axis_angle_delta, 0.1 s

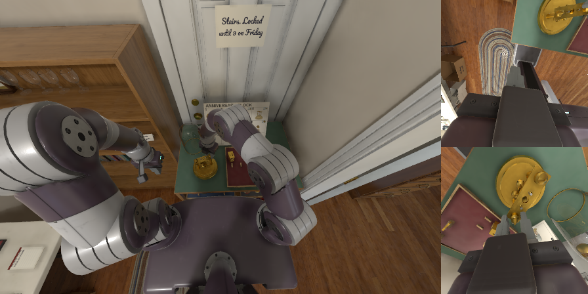R 447 33 150, 0 0 -100, 51 86 0, 26. L 280 240 325, 1 0 -100, 0 -100 0, 0. Base. Camera 20 -23 902, 54 -1 -84, -3 -100 -1

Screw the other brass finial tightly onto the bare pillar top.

right position: 0.0 0.0 0.1; rotation: 0.00 -0.01 1.00 27.0
left gripper: 0.0
base: 0.0 0.0 0.0
